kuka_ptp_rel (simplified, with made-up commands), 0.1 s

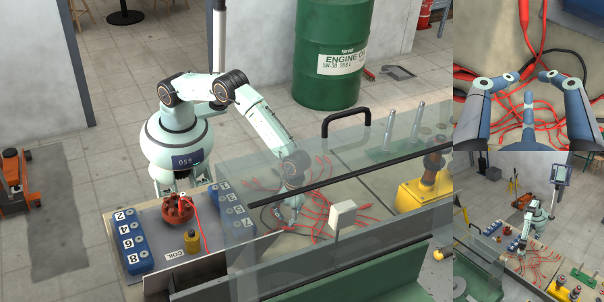R joints -20 53 65 -6 56 -143, 583 211 61, -1 -5 -100, -97 23 -1, 36, tips 0 -26 147, 23 13 147, -23 13 147. Torso joints 282. Base. Camera 1617 -423 1280, -74 29 -60, 38 92 -3

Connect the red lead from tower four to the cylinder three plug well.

PTP_REL {A1 -0.12, A2 1.15, A3 -0.46, A4 -0.24, A5 -0.25, A6 1.73}
GRIP(36.2)
